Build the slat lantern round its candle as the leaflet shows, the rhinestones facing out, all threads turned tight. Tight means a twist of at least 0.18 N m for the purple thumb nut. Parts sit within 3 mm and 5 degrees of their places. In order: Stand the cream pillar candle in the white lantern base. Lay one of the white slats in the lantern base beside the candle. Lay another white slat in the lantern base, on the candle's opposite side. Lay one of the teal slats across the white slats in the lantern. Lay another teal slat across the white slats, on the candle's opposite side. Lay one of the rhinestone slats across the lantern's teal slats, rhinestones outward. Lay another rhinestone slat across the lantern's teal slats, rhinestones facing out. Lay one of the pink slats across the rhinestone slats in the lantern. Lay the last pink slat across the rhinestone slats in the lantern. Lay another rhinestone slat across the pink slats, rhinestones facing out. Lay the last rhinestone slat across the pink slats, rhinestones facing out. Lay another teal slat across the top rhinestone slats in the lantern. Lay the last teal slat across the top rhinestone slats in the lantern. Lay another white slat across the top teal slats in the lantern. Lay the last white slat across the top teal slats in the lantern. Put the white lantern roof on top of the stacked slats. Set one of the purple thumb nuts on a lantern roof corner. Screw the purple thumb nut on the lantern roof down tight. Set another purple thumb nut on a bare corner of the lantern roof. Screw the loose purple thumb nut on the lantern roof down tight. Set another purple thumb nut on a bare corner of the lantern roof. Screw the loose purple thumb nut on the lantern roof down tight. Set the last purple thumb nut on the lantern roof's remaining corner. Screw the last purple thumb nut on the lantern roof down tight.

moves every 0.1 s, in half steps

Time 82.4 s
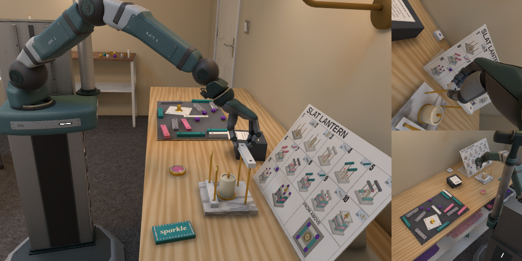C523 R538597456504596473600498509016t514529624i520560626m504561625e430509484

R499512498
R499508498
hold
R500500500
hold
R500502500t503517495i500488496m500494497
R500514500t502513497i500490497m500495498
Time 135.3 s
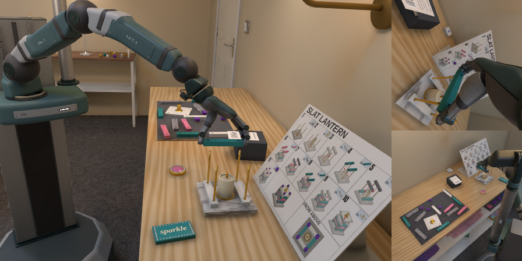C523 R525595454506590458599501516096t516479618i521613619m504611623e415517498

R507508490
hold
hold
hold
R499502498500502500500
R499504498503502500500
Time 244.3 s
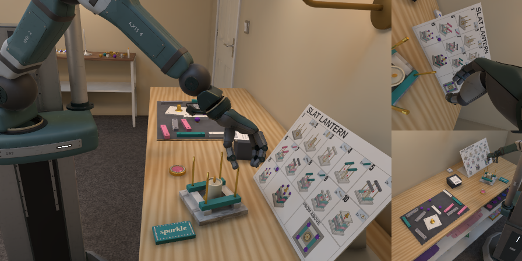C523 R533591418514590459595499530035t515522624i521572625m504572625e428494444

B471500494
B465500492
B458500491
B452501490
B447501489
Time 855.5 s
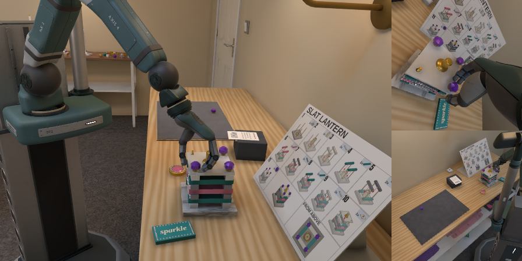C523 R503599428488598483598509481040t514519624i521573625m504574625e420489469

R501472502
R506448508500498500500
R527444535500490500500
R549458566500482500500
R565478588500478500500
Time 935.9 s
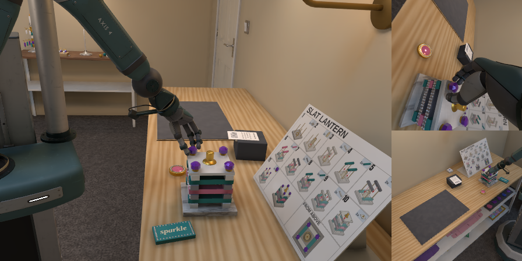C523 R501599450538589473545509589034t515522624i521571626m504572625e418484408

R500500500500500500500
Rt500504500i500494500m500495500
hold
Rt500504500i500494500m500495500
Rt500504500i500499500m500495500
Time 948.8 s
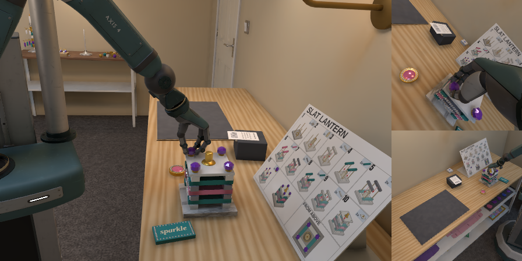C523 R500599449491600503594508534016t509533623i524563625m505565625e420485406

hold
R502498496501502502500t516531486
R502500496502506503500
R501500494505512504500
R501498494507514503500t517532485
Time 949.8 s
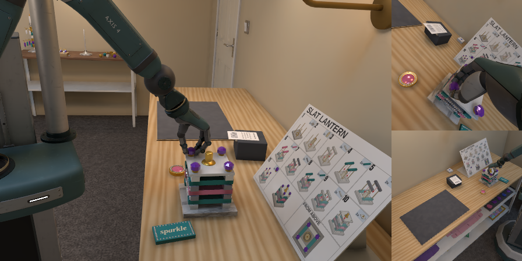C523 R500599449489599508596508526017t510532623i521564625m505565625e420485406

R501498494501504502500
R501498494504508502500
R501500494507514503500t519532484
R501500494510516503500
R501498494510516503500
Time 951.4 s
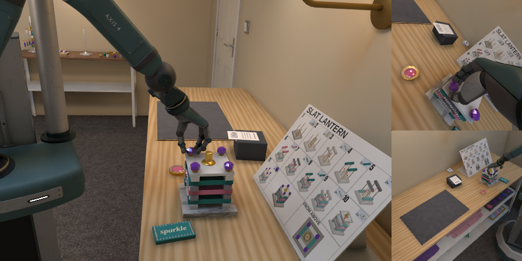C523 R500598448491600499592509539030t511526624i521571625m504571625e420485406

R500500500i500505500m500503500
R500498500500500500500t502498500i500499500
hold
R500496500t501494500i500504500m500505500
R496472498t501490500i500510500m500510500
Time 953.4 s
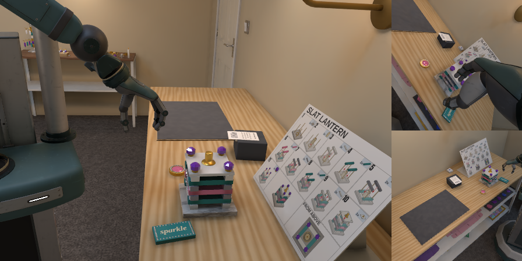C523 R468576432500600500591500542059t515510624i521584625m504584625e375478385

R511542502
R520570503499500498500
R529588506497498500500
R533598506
R532606504499500498500t500499500
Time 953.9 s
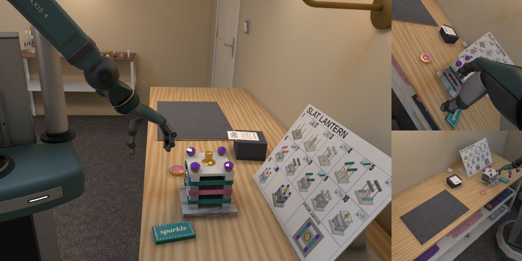C523 R474595434500600498591501542079t515500624i522594625m504594625e395477394

R522610499498500497500
R512608496
R507600495499500498500
R506590498
R504576499
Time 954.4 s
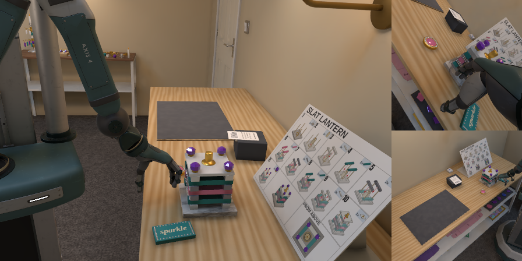C523 R478623433501600497590501543080t515499624i522594625m504594625e425487407

R502562499
R500540500
R498518501
hold
hold
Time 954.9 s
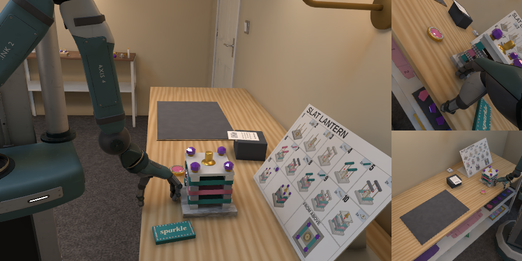C523 R478632433501600497590500543080t515499624i522594625m504594625e435494411

hold
R507500500
R517500500
R521498502
R522498504
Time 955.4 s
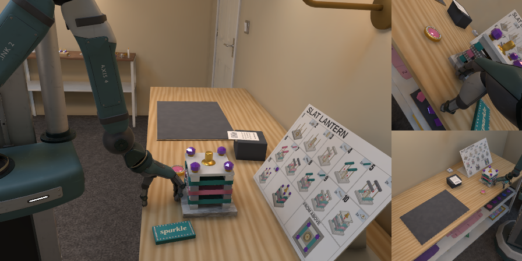C523 R481632434501600497591500542077t515499624i522594625m505589625e435494411

R524500503500502500500m499505500
R525500504m498509500
R530502504m498514500
R532502504500502500500i499503500m497518501
R534504503i499505500m497522501
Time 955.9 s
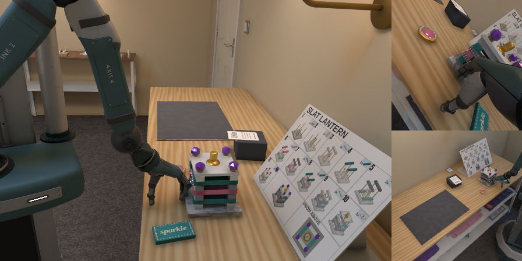C523 R486631435502600497591500542075t515499624i521594625m505585625e436495411

R528504502m497520500
R527502503501504502500m497521499
R531502505i500499500m496521499
R531502505m497521498
R527502503m497518498
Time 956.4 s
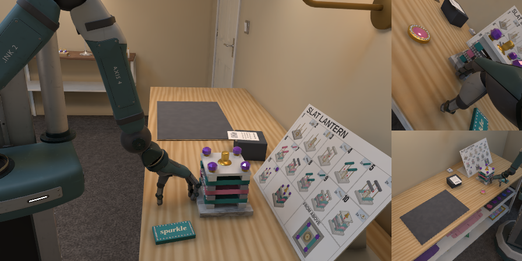C523 R492632435501600497592500540081t515499624i521594625m503596626e438496411

R518502502
R511500502m498514498
Rm499512498
Rm500510498
Rm500509498
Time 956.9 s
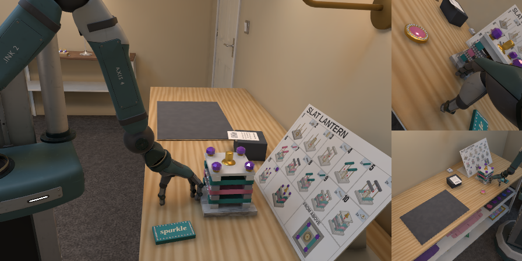C523 R493632435501600497592500540083t515499624i521594625m503600625e439497411

Rm500507498
Rm500506499
R503500500500500500500m500504499
R503500500m500503499
R493490500m500502500
R473470497500498500500m501500500
R457446494m501495501
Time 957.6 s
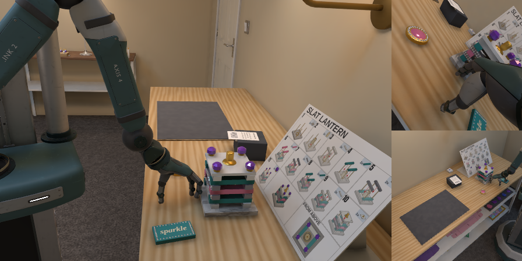C523 R491629435501600497592500540084t515499624i521594625m504602624e436494410

R454424494500498500500m501493501
R459410495500498500500m500494501
R464404494500498500500
R467400494500498500500
R467398494498498501500
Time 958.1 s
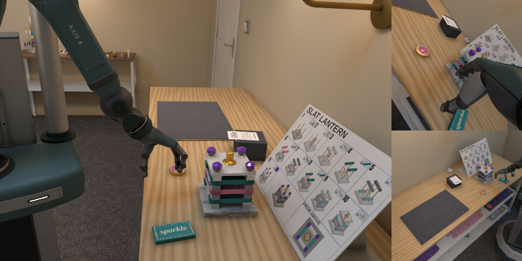C523 R481605433502600498591499542080t515499624i521594625m504595626e409480400

R465400496498496501500
R468402496
R470408496
R476420497500498503500
R482442498
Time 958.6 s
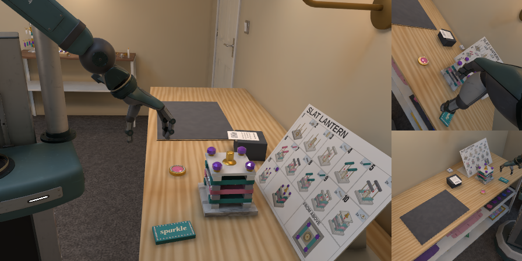C523 R472580432502600497590500544080t515499624i521594625m504595626e381477388

R492472499
R498494501500500500500
hold
hold
hold
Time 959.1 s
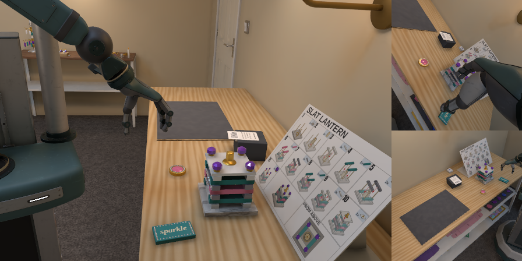C523 R471577432501600497589500545080t515499624i521594625m504595626e378478387

hold
hold
hold
hold
hold
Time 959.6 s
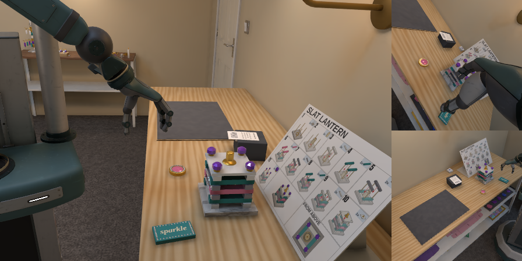C523 R471577432501600497589500545080t515499624i521594625m504595626e378478387

done
